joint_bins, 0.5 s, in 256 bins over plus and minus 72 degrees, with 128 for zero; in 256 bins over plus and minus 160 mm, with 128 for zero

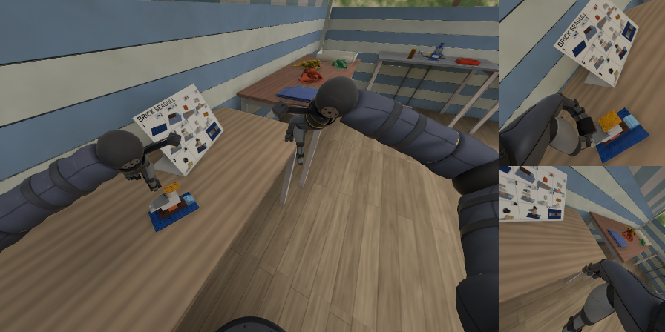R joints 86 50 -68 114 -117 90 -122, 548 -196 242, 0 0 -100, 100 0 0, 96, tips 15 -12 123, 21 106 124, 4 106 125, -13 107 122, -28 104 102. L joints 68 49 -59 120 45 -109 83, 523 242 168, 0 0 -100, -86 -51 0, 27, tips 15 -26 124, 24 -67 125, 6 -68 125, -10 -42 56, -22 -42 51. Torso joints 603. Base. Camera 133 -10 561, 74 -8 -67, -11 -99 0

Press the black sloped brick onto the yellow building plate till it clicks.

128 128 128 128 128 128 128 255 128 128 128 128 128 128 128 128 128 128 128 128 128 128 128 125 120 124 121 121 130 132 32 128 128 128 128 128 128 128 128 128 128 128 128 128 128 128 128 128 128 128
